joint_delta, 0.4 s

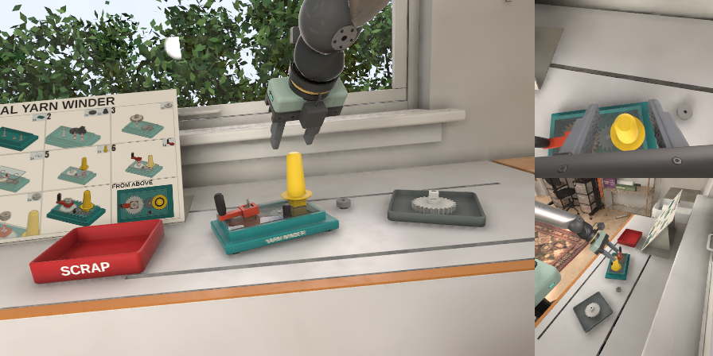R joints -6 18 45 117 -80 33 -86, 486 344 159, 67 20 -72, 28 -96 0, 52. Torso joints 392. Camera -106 393 242, 97 0 -24, -2 -100 -9

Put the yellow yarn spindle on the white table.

R478526479515430502571500
